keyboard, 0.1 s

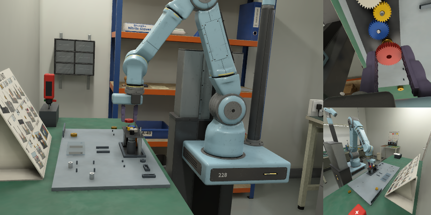R -85 266 1228, 0 100 0, -97 0 -23, 30. Base. Camera 383, 1 18 98, 100 -6 0

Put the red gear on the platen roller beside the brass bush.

> f2 x8
